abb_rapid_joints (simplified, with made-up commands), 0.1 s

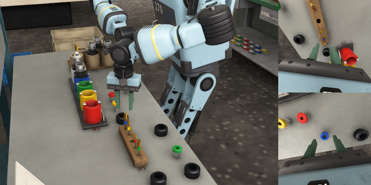R joints 93 -3 -112 99 -102 70 -74, 296 76 77, 1 0 -100, -1 -100 0, 54. L joints 108 70 -118 110 -95 69 -80, 391 395 130, 0 0 -100, 87 -50 0, 35. Torso joints 505. Base. Camera 652 1359 727, -27 -83 -48, -95 31 0
T_ROB_R: MoveAbsJ [93.1,-2.6,-111.8,99.3,-101.9,70.3,-73.7], v10, fine, tool0;
T_ROB_R: g_MoveTo 53.6;
T_ROB_L: MoveAbsJ [107.7,70.4,-118.2,110.2,-95.4,68.9,-79.8], v10, fine, tool0;
T_ROB_L: g_MoveTo 35.4;
Set_torso [505.5];
Set_base [0.0,0.0,0.0];

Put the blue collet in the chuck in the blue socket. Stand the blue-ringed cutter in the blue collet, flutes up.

T_ROB_R: MoveAbsJ [92.7,-2.7,-112.2,98.9,-102.2,70.1,-73.8], v20, fine, tool0;
T_ROB_L: MoveAbsJ [107.0,70.3,-118.4,110.0,-95.9,68.1,-79.7], v30, fine, tool0;
